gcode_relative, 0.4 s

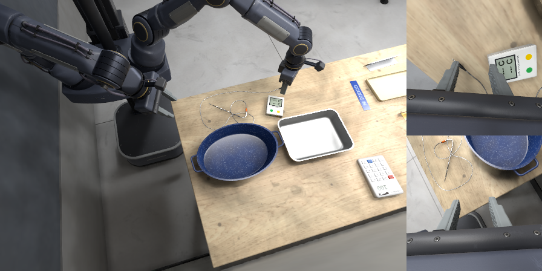R 429 200 209, 6 49 -87, 90 -40 -16, 47. L 368 673 57, 8 8 -99, 68 -73 0, 49. Camera 819 210 819, -40 9 -91, 27 96 -2

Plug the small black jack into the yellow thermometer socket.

T1 G91 G1 X7.6 Y39.1 Z-22.7 A5.9 B-0.7 C12.4 S35.2
T2 G91 G1 X-9.9 Y9.9 Z2.0 A-1.6 B1.2 C15.8 S41.1
